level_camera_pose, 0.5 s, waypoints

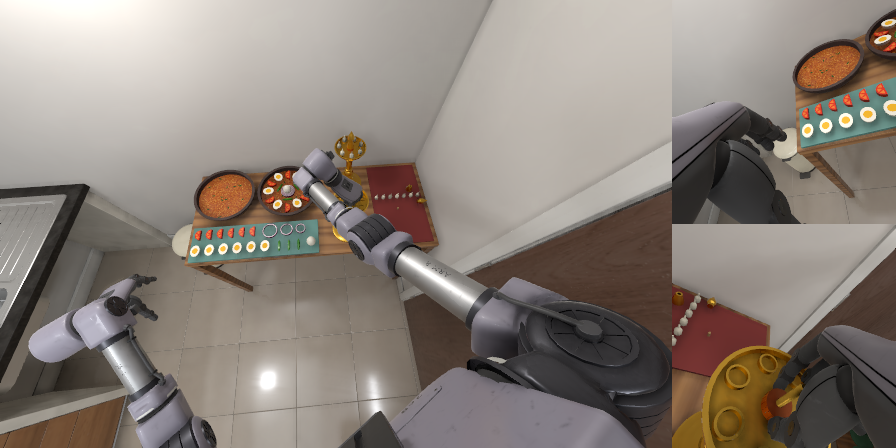R 55 736 448, 2 100 1, 96 -1 -28, 11, tips 12 29 124, 22 66 125, 5 45 63, -12 43 56, -28 39 51. L -538 681 83, 6 100 -4, 47 -6 -88, 96, tips 15 12 123, 26 -105 124, 5 -106 125, -16 -106 122, -40 -102 103. Base. Camera 1824, 0 90 43, 100 0 0
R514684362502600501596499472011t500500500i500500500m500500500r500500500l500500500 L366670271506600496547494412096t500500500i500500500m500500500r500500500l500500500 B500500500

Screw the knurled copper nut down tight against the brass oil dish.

R514684362502600499596498472000t505515496i499486496r500499501l500501499 L366670271507600496547493412096
